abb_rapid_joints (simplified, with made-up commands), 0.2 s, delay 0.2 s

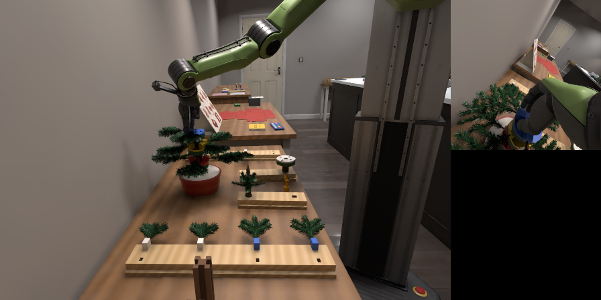R joints 24 40 43 -98 126, 339 -618 966, -4 -11 -99, -88 -47 9, 24, tips 15 26 124, 23 66 126, 6 65 126, -10 42 59. Torso joints 921. Base. Camera 986 -34 1170, -79 -52 -32, -54 84 -5
MoveAbsJ [24.4,39.9,42.6,-97.5,126.4], v10, fine, tool0;
g_MoveTo 24.2;
Set_thumb [14.9,26.3,124.5];
Set_index [23.2,65.9,125.7];
Set_middle [6.1,65.2,125.5];
Set_ring [-10.1,41.6,58.8];
Set_torso [921.2];
Set_base [0.0,0.0,0.0];

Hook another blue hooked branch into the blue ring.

MoveAbsJ [24.4,40.2,43.6,-98.9,125.9], v30, fine, tool0;
g_MoveTo 24.3;
Set_thumb [15.3,26.7,124.5];
Set_index [23.6,66.9,125.4];
Set_middle [6.1,66.3,125.5];
Set_ring [-10.1,40.6,64.8];
